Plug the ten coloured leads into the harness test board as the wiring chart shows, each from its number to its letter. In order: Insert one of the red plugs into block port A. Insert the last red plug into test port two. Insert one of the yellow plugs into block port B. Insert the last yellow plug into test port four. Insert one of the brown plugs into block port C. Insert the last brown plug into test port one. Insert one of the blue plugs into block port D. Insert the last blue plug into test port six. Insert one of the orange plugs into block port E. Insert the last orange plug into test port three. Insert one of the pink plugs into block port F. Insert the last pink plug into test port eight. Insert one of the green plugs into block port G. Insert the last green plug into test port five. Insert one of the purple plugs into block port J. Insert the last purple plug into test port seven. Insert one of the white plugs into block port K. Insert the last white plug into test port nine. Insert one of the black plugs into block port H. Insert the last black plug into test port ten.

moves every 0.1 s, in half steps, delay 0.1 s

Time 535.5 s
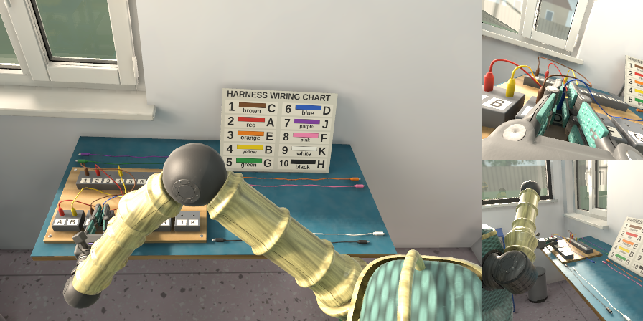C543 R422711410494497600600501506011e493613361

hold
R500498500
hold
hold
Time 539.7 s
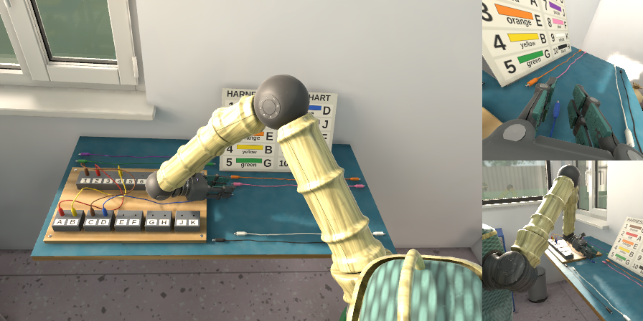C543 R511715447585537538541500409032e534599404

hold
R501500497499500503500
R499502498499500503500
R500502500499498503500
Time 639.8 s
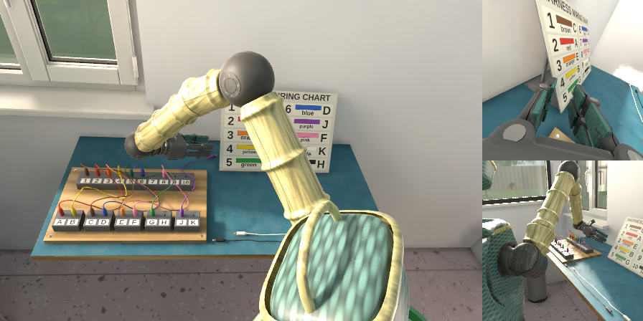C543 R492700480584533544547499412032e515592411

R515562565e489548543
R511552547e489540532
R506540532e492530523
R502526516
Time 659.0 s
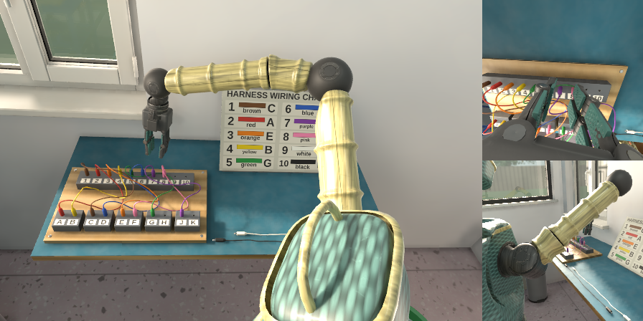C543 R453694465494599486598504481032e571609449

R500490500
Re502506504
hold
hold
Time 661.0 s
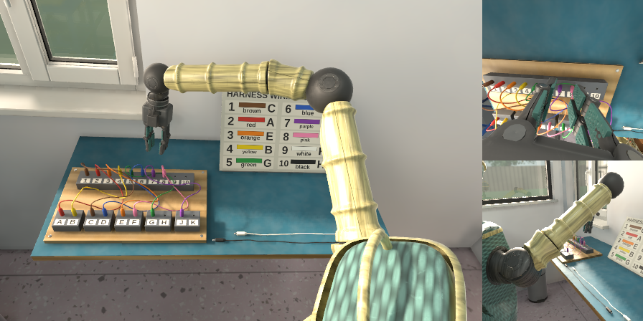C543 R453691466494599485598503480032e570612439

R478500515 B487500500
R482500514 B488500500
R485500510 B490500500
R486500508 B492500500
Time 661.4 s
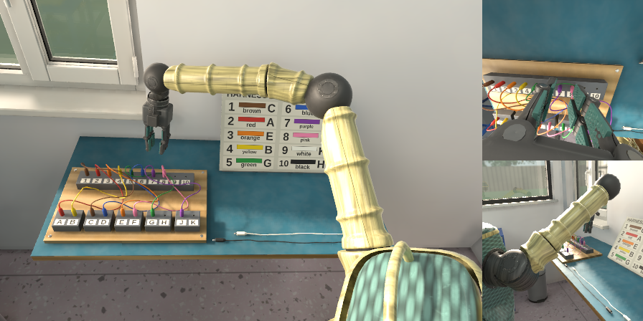C543 R453691466494599485598503480032e569613435

R489500505 B494500500
R495500504 B496500499
hold
hold
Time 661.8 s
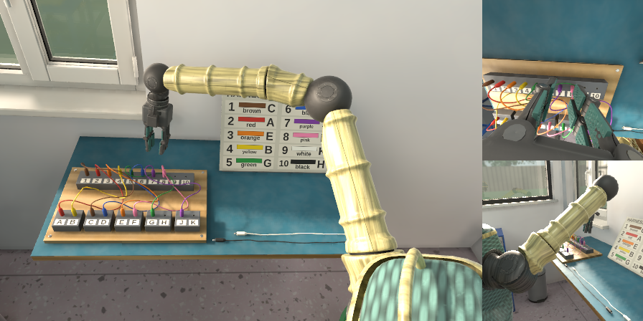C543 R453691466494599486598503480032e569614434

hold
R510498492500504500500
R521496483502510499500
R540496471501518497500
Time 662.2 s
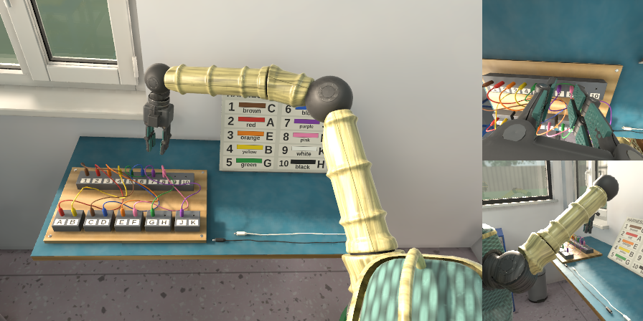C543 R454691466494599486598503479032e570614434

R556496458501526497500
R581498444502534495500
R597498431502542495500e599452477
R607498422501546493500e604450469
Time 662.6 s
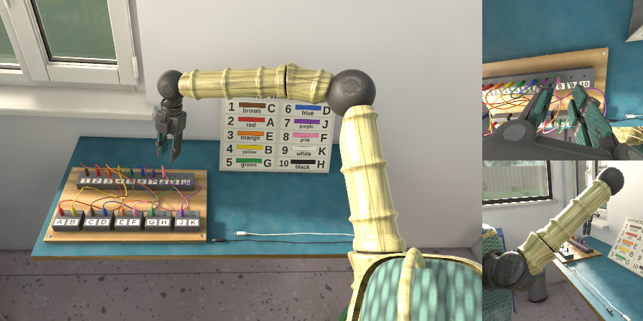C543 R467691457493599488592502461032e583606431

R610500419503548492500e600448459
R607504418503550492500e593448454
R607508418501550493500e585450448
R603520419501550491500e571452445
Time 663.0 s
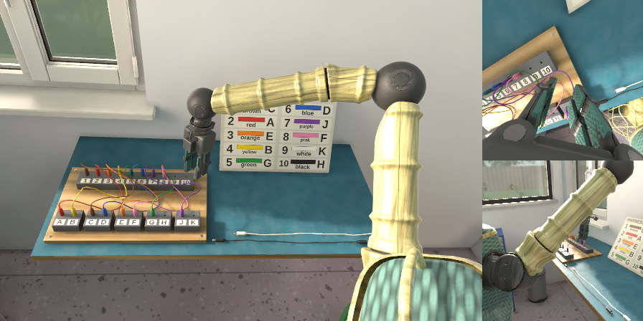C543 R490692441494600494572500431032e606595423

R597534424503550490500e555456443
R591552426503552490500
R586562429501550491500
R576568437501544493500
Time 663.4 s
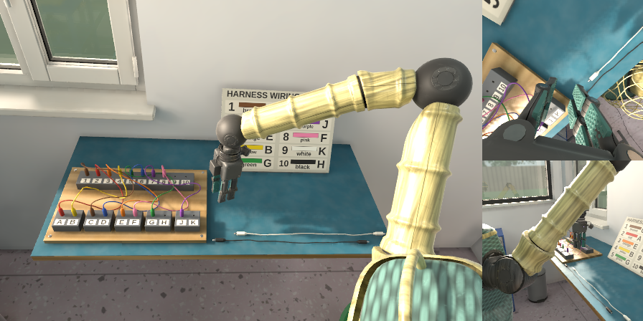C543 R512699424497600498541499409032e619585411

R564568446501538493500e484464461
R549558456502532495500e474474474
R535546469500524496500e473480481
R520532481501512497500e477488490
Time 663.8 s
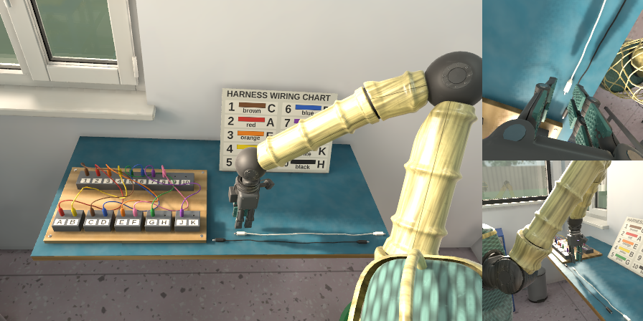C543 R526713412500600500512500401032e617577402

R510520492499506498500e484496498
R503510497e491500499
R499502498500500500500e498500501
hold
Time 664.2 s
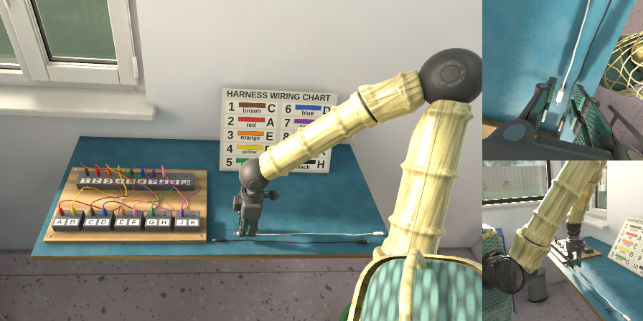C543 R529718410501600499506499400032e613576401

hold
R500506500500500500486
R501514502501500502500
R501522502
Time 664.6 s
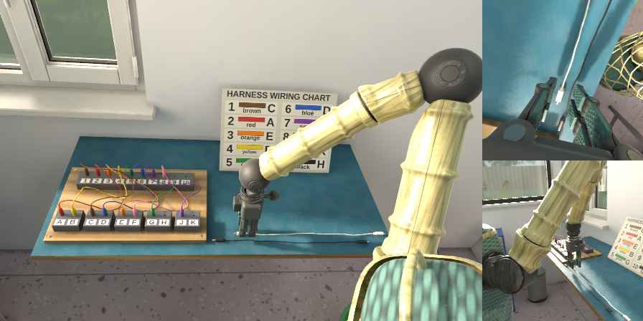C543 R529719410501600500506500400027e613576401

R501524502501498502500
R500520500
R502514499
R501508497
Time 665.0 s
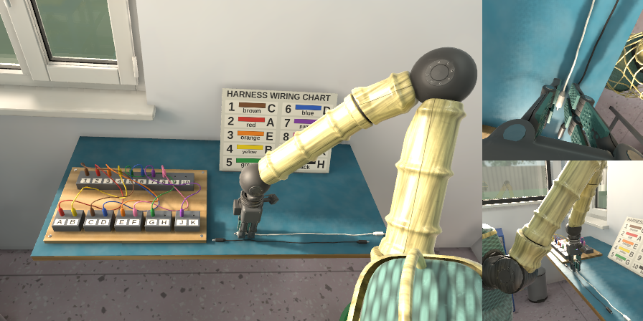C543 R529723410500600500507500400018e610576403

R499502498
hold
R500498500500500500482
hold
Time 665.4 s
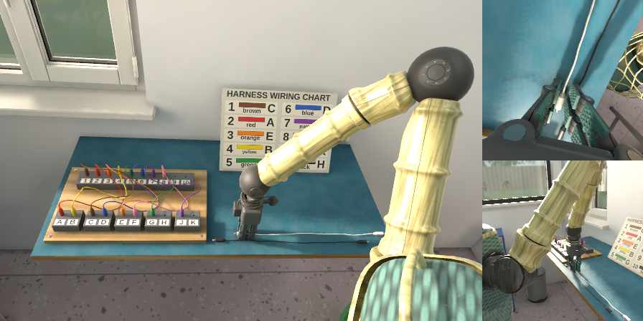C543 R529725410500600500507500400018e608576403

hold
hold
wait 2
R499494498
R497486499501500497500
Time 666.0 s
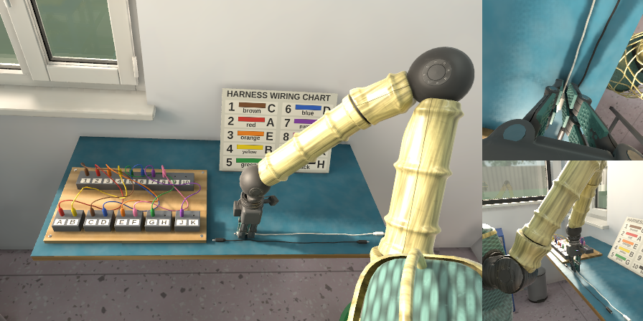C543 R529724410500600500507500400011e609576403

R494478500506496493500
R487472501512490487500e466478470
R479464502517484478500
R473458502521480472500
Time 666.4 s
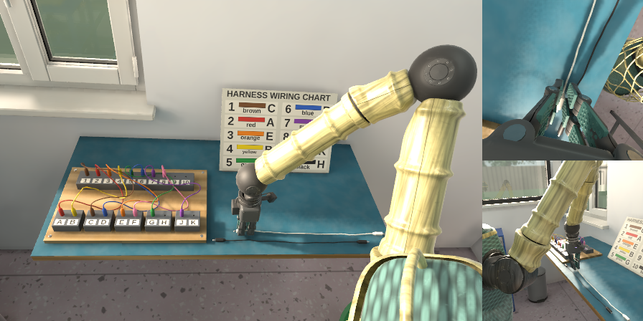C543 R528720410505600505510504401011e606573399

R466458501525476466500
R461460501530474462500
R458464498533472459500e362474409
R456464498533470459500e367484407
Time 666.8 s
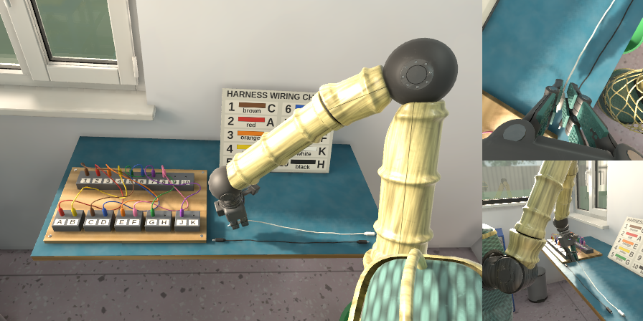C543 R521711411526593526530517406011e583565383

R455468496533470459500e368494402
R453472495533470459500e371504401
R452478494533470459500e374516402
R450482494533470459500
